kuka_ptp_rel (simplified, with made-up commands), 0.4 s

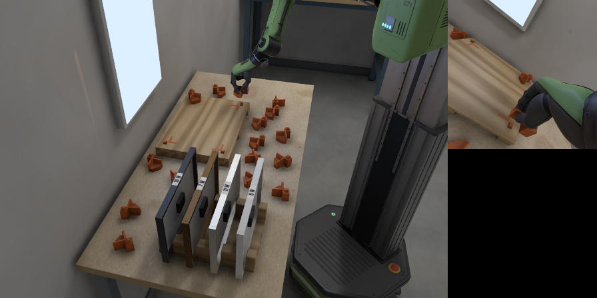R joints -59 80 107 -45 120, 263 -518 124, -1 0 -100, 66 -75 -1, 2, tips 15 37 124, 24 54 125, 7 54 126, -10 43 56. Torso joints 849. Base. Camera 1076 622 972, -41 -65 -64, -84 54 0

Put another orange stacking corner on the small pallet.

PTP_REL {A1 6.08, A2 -5.40, A3 -0.68, A4 1.62, A5 -9.94}
GRIP(0.0)
